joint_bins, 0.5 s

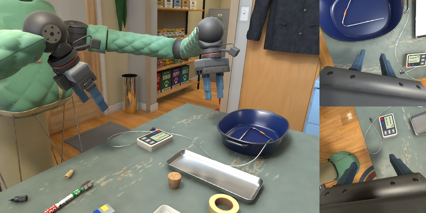R joints 60 55 -47 131 -89 87 -6, 598 -159 949, 11 45 -88, 97 -23 0, 86. L joints 79 42 -69 102 -102 91 28, 833 156 924, 21 -14 -97, -49 -87 2, 40. Torso joints 527. Camera 1071 -594 1166, -48 80 -35, 86 52 1

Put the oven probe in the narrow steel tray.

128 128 128 128 128 128 128 200 123 124 133 79 128 100 54 92 128
